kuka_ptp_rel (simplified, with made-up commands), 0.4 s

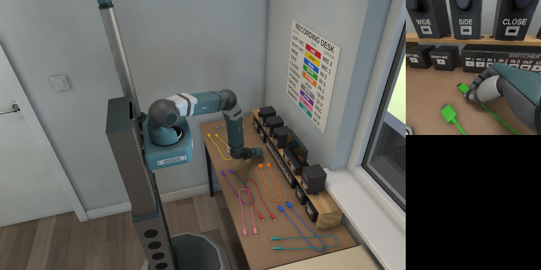R joints -29 99 77 -49 54, 543 308 12, 14 64 -76, 98 -20 1, 1, tips 20 38 125, 17 65 125, 6 44 74. Torso joints 840. Base. Camera 59 -997 1219, 11 79 -60, 97 -21 -9

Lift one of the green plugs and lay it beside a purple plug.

PTP_REL {A1 0.00, A2 -0.08, A3 0.21, A4 -0.18, A5 0.00}
GRIP(0.0)
SET_thumb({thumb_x 1.8, thumb_y 15.4, thumb_z -7.5})
SET_index({index_x 3.0, index_y -20.4, index_z -6.0})
SET_middle({middle_x 0.0, middle_y -0.1, middle_z -3.3})
